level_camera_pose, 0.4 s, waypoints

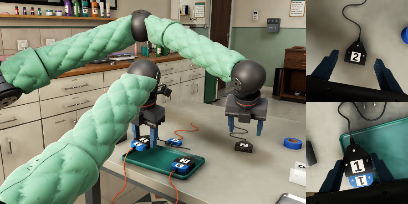R -21 327 798, 1 96 27, 82 15 -56, 52. L 286 306 832, 19 87 47, 92 0 -38, 69. Camera 378, 0 26 97, 100 -1 0
R495582450501596527582515444052 L571576458519587547592500462069

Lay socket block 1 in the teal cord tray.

R495583449501596527582515444042 L572578458
